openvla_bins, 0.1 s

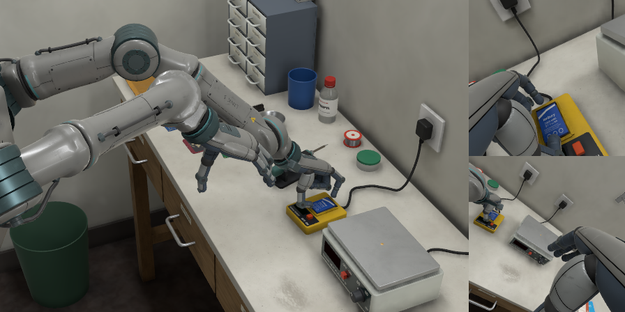R -1 40 1361, 0 81 59, 95 -18 25, 93, tips 15 -10 122, 21 103 119, 4 105 123, -13 105 119, -28 101 98. L 197 106 1758, 16 91 38, -87 31 -38, 26, tips 16 -16 108, 16 -80 107, 7 -33 71, -8 -28 65, -18 -31 56. Camera 1148, 0 -81 -58

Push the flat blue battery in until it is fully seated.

128 128 128 128 128 128 255 128 128 128 128 128 128 128 128 128 128 128 128 128 128 128 134 125 129 138 126 130 78 128 128 128 128 128 128 128 127 129 128 126 131 128 128 127
